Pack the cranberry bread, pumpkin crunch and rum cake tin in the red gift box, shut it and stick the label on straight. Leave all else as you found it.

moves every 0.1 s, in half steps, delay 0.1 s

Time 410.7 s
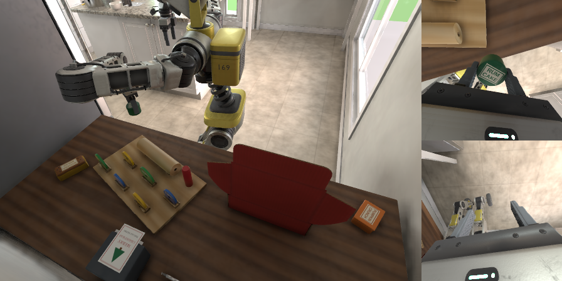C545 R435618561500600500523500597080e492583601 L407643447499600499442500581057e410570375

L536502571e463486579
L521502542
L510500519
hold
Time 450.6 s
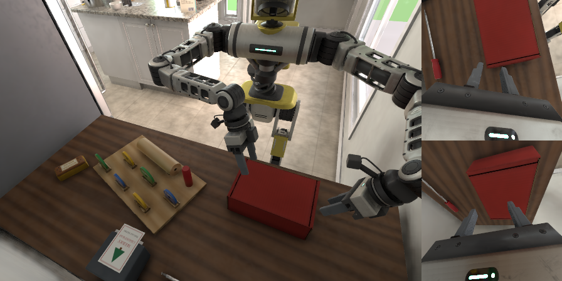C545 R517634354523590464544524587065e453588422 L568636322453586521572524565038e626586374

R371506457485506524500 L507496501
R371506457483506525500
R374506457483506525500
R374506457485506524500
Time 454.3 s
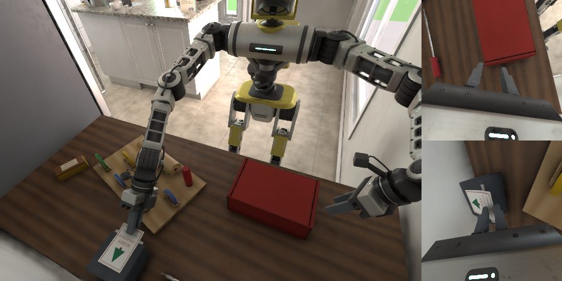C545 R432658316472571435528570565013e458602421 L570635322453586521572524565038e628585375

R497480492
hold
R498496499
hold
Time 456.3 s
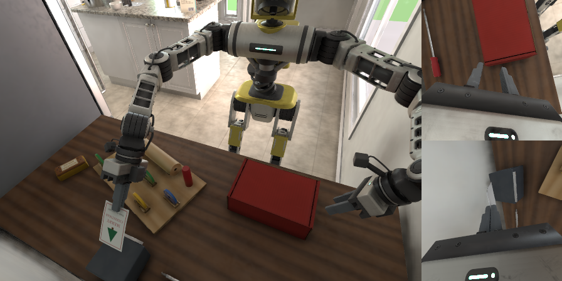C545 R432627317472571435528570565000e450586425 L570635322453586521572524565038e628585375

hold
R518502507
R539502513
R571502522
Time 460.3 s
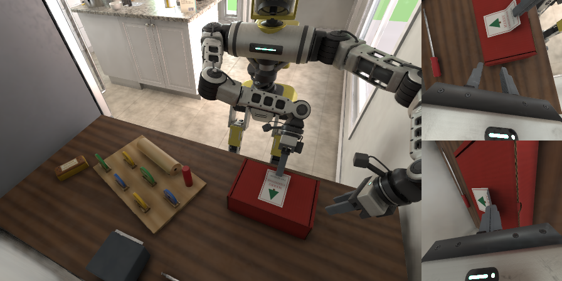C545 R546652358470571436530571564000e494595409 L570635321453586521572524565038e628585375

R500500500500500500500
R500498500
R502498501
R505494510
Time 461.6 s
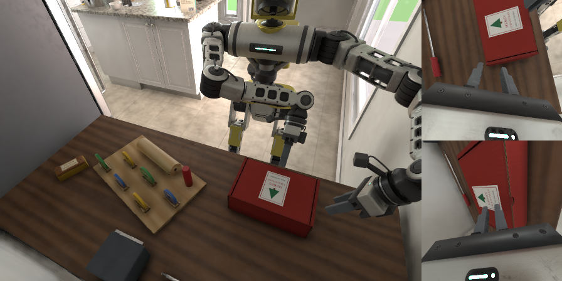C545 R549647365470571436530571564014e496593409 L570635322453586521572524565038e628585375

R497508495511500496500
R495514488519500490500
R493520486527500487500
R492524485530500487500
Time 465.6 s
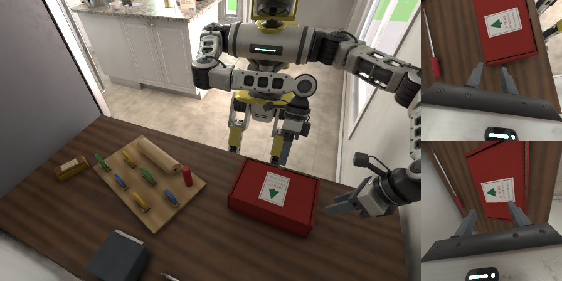C545 R546631358481588457537547580070e490585409 L570635322453586521572524565038e628585375

hold
hold
hold
hold
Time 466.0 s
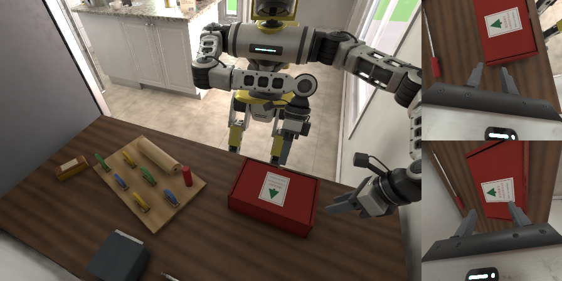C545 R546631358481588457537547580070e490584409 L570635322453586521572524565038e628585375

hold
hold
hold
hold
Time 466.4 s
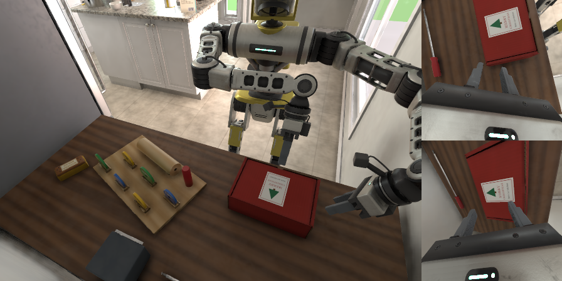C545 R546631358481588457537547580070e490584409 L570635322453586521572524565038e628585375

done
